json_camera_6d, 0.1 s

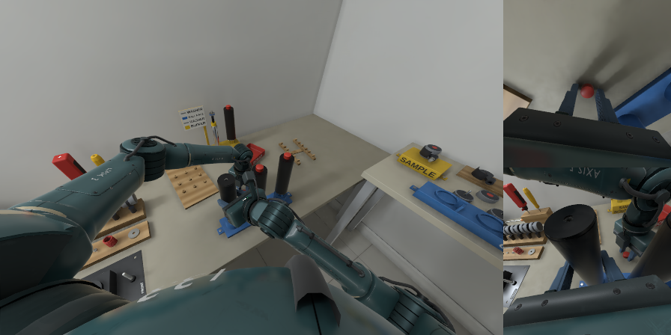R -70 94 521, -58 -8 81, 74 -46 49, 49. L -35 104 738, -1 73 69, 87 34 -35, 33. Base. Head 15 43. Camera 599, 0 -73 -69
{"right": {"position": [-0.070, 0.094, 0.521], "rotation": [-0.334, -0.885, -0.324, 0.742, -0.459, 0.489], "gripper": 0.049}, "left": {"position": [-0.035, 0.104, 0.738], "rotation": [0.485, -0.597, 0.639, 0.875, 0.338, -0.348], "gripper": 0.033}, "base": [0.000, 0.000, 0.000], "head": [0.263, 0.758]}

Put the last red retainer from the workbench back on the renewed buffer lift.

{"right": {"position": [-0.070, 0.096, 0.523], "rotation": [-0.334, -0.886, -0.322, 0.742, -0.457, 0.490], "gripper": 0.039}, "left": {"position": [-0.035, 0.105, 0.738], "rotation": [0.485, -0.598, 0.638, 0.874, 0.339, -0.347], "gripper": 0.033}, "base": [0.000, 0.000, 0.000], "head": [0.261, 0.757]}
